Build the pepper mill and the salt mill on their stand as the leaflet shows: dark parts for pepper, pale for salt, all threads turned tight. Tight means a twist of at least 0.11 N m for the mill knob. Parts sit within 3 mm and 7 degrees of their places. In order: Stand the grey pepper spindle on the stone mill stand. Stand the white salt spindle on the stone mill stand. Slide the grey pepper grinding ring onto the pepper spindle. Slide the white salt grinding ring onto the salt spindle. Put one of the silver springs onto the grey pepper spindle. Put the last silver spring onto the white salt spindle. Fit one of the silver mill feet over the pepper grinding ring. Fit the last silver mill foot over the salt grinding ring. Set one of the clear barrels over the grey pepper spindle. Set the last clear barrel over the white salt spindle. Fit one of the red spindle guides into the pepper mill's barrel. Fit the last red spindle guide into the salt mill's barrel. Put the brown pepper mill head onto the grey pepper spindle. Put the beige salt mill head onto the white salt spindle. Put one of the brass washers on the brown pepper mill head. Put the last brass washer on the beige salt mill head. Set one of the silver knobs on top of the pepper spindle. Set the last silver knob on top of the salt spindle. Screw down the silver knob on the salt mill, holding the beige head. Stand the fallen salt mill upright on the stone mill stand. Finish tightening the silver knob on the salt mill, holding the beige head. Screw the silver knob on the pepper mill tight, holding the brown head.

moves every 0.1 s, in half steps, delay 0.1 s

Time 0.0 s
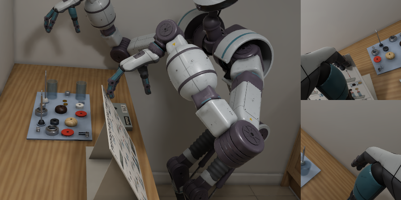C525 R410637707501600499407500462119t521486652i530630654m506630655e483672766 L502644566499600500593501538119t522514652i530370654m506370654e589648498

hold
Ri499500500m500498500
Ri497500500m500476498
Ri494500500m501446482
Ri493500499m502433454
Rm502451448
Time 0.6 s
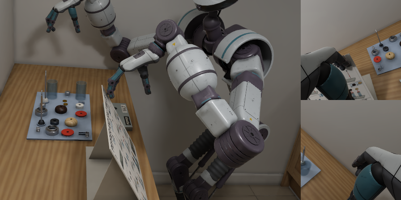C525 R410637707501600499407500462102t521486652i525629653m506589645e483672766 L502644566499600500593501538119t522514652i530370654m506370654e589648498

Rm502479463
hold
Rm501498492
Rm500500494
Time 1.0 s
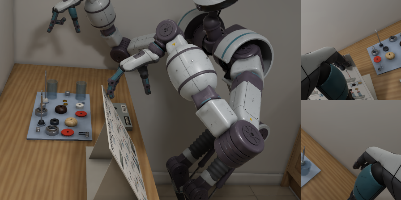C525 R410637707501600499407500462084t521486652i522625654m508555599e483672766 L502644566499600500593501538119t522514652i530370654m506370654e589648498

B499501500
B497505499
B495510498
B492516497
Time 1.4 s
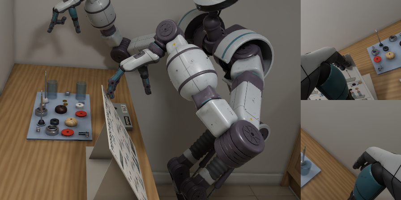C525 R411638707501600499407501462084t521486652i522625654m508555593e483672765 L502644566500600500593500538119t522514652i530370654m506370654e590648498

B489521497
B486526496
B485530495
B483534494
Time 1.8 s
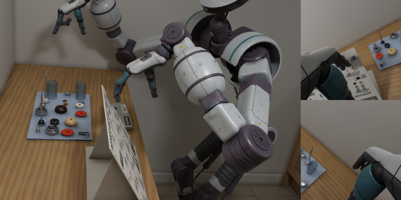C525 R419637702501600499407501463084t521486652i522625654m508555593e491672761 L509644560500600500593500537119t522514652i530370654m506370654e595648492

B482536494
B480538493
B480540493
B479541493
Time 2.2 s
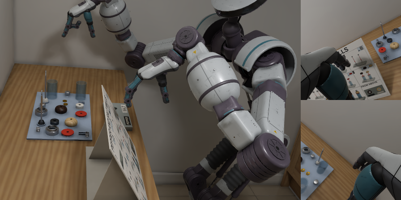C525 R432637695501600499406501465084t521486652i522625654m508555593e504672752 L520644551499600500594501535119t522514652i530370654m506370654e604648482

B479540493
B480539493
B481537494
B482535494
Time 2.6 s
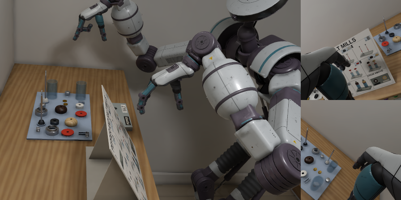C525 R447637687501600499406500467084t521486652i522625654m508555593e520672743 L531644541499600500594501533119t522514652i530370654m506370654e614648471

B484532495
B486528495
B488523496
B490519497
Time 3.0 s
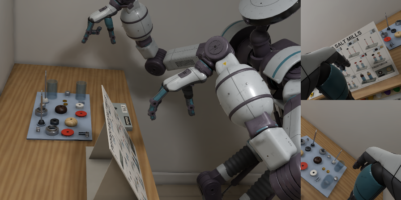C525 R458637680501600499405500468084t521486652i522625654m508555593e532672734 L540644533499600500595501532119t522514652i530370654m506370654e622648461

B493514498
B495508499
hold
hold
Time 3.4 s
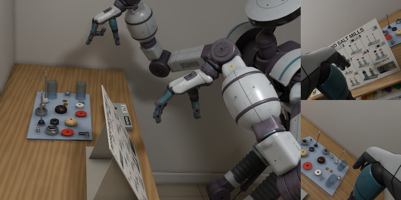C525 R462637677501600500405500469084t521486652i522625654m508555593e538672730 L544644530499600500595501532119t522514652i530370654m506370654e626648456

hold
hold
hold
hold
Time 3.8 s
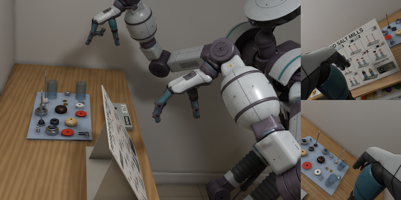C525 R462637677501600499405500469084t521486652i522625654m508555593e538672731 L543644530499600500595501532119t522514652i530370654m506370654e626648457

hold
hold
R488506480498502499500t500501500i499499500e497490505
R477512457498504499500t500504501i499495500e495480511
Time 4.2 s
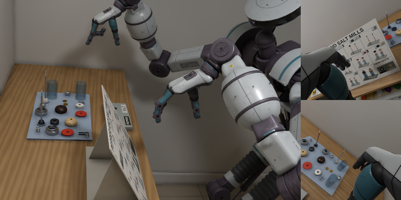C525 R462637677501600499405500469083t521486652i522625654m508555593e538672730 L544644530499600500595501532119t522514652i530370654m506370654e626648457

R464520430496506500500t500507501i500493500e490466515
R453524416493508501500t500509501i500493499e487456513
R448528409491512500500t500510501i500494499e479454505
R448528407489514499500t500511500i500493499e471476474
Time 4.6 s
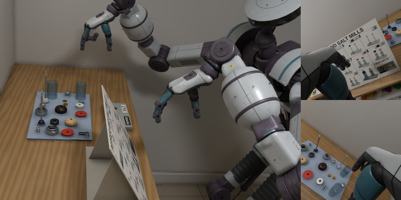C525 R454641663502600497404501473069t522495653i522614655m508555593e536665733 L544644530499600500595501532119t522514652i530370654m506370654e626648457

R449530405488514501500t500511500i500492500
R446528403488514501500t500511500i500496500
R446528403488514501500t500504500i500496500
R448528404488516501500t500504500i500496500
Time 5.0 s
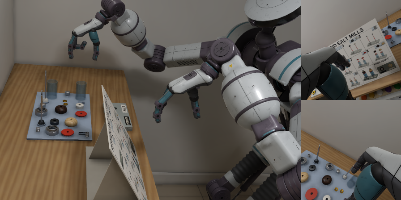C525 R444647644502599490401500483053t522508653i521607655m508555593e529663723 L544644530499600500595501532119t522514652i530370654m506370654e626648457

R448528404488516501500t500503500
R448528404490514502500t500504500
R448526404490514502500i500496500
R448528404490514502500t500510500i501488500m500499496
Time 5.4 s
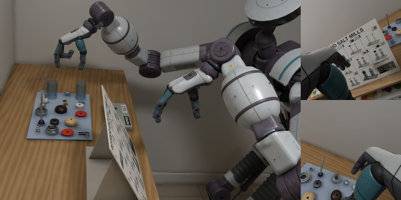C525 R433652625502598483400500493047t522512653i522603655m508555593e522666707 L544644530499600500595501532119t522514652i530370654m506370654e626648457

R448528404491512500500t500501500i500499500m500499500
R452524409493510501500i500504500m500500501
R462520425495508502500
R472514445496506503500
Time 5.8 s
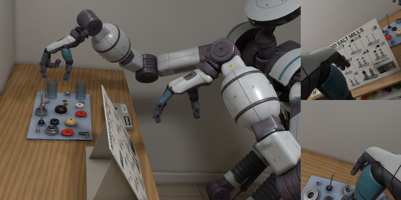C525 R424658606501597477400501501043t522514653i522601655m508554593e518667690 L543644530499600500595501532119t522514652i530370654m506370654e626648457

R483508471
R494504490
hold
hold
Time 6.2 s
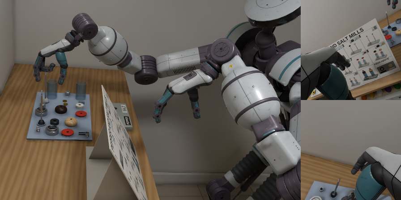C525 R421659601500597476400501502045t522513653i522603655m508555593e517666683 L544644530499600500595501532119t522514652i530370654m506370654e626648457

hold
Re497486519
Re491466540
R499498502e488448555
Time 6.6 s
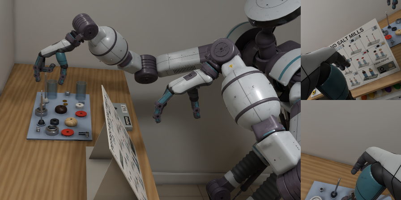C525 R421659601500597476400500502045t522513653i522603655m508555593e517666684 L544644530499600500595501532119t522514652i530370654m506370654e626648457

Re488444555
R500498500e492440552
Re492440547
Re493436546
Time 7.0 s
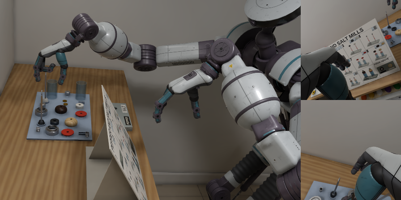C525 R421659601499597477400500503045t522513653i522603655m508555593e514655694 L544644530499600500595501532119t522514652i530370654m506370654e626648457

R500502500498500499500e495438542
Re496436538
Re498434535
Re498434530
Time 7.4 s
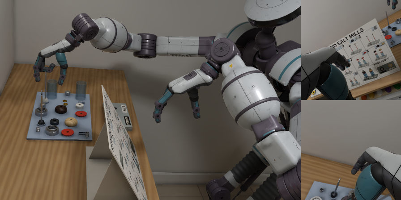C525 R421659601499597476400500503045t522513653i522603655m508555593e513642702 L544644530499600500595501532119t522514652i530370654m506370654e626648457

Re500436527
R502500501e500436522
Re500436518
Re500434513
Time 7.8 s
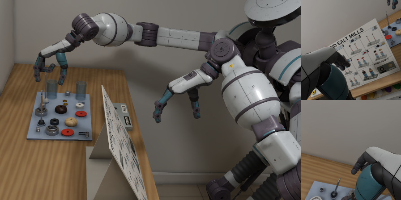C525 R421659601499597476400500503045t522513653i522603655m508555593e512629708 L544644530499600500595501532119t522514652i530370654m506370654e626648457

R500500500e503432513
Re503438508
hold
hold
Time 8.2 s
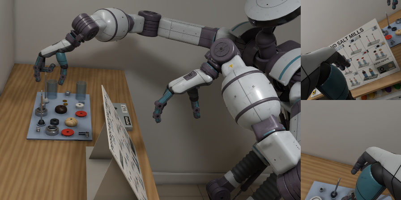C525 R421659601499597476400500503045t522513653i522603655m508555593e513616710 L544644530499600500595501532119t522514652i530370654m506370654e626648457

hold
hold
hold
R496502494t500501500
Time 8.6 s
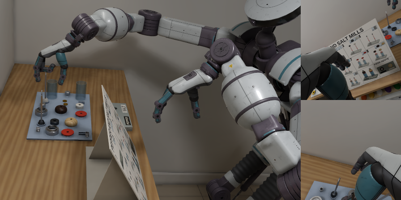C525 R421659601499597476400500503045t522513653i522603655m508555593e513615710 L543644530499600500595501532119t522514652i530370654m506370654e626648457

R494504490t500504500i500496500
R491506487t500508500i500493500
R490506488t500510500i500490500
R491508487t499511500i500489500
